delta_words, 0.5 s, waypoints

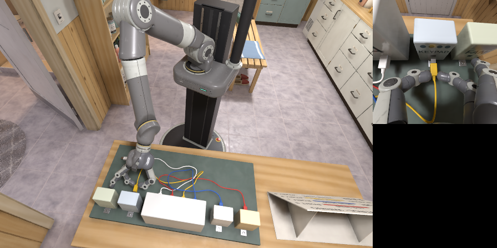R -189 829 319, -20 80 -57, -97 -9 22, 11, tips 0 -19 158, 30 94 176, 0 15 160, -30 94 177. Base. Camera 886, 3 78 63, 100 -4 0

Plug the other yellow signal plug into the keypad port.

R left 1 near 13 tipaway 0 close 11t500506496i500501500m500492496r500501499
